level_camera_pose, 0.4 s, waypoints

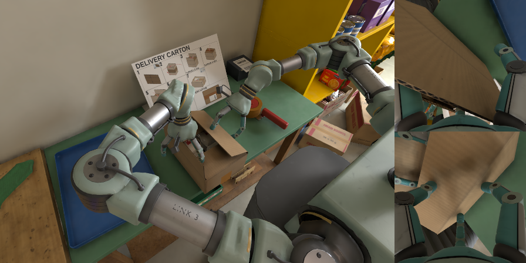R 81 620 514, -55 73 -40, 59 68 43, 91, tips 0 -57 146, 45 26 147, -45 26 147. L -54 610 421, 1 100 0, -95 1 -32, 137, tips 0 76 147, 66 -38 147, -66 -38 146. Base. Camera 733, -1 78 63, 100 2 0
R520655379445573460559568543091t500500500i500500500m500500500 L486653355501600500405501468137t500500500i500500500m500500500 B500500500

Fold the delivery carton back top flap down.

R520661378446574461560567544075t500509500i491495498m509494498 L486653355500600500405500468135t500501500i497499501m501499500
